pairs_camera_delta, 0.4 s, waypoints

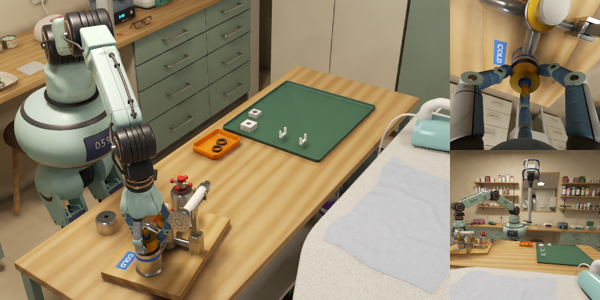R -176 200 1337, 2 84 54, 78 32 -54, 47, tips 0 -31 146, 27 15 147, -28 16 146. Base. Camera 996, -2 -84 -54

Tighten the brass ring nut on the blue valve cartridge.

position x=+0 y=+0 z=+0 rotation rx=-1.0 ry=-37.1 rz=-23.8 grip=+6 thumb thumb_x=+0 thumb_y=-1 thumb_z=+0 index index_x=+0 index_y=+1 index_z=+0 middle middle_x=+0 middle_y=+0 middle_z=+0 | base forward=+0 left=+0 turn_left=+0.0
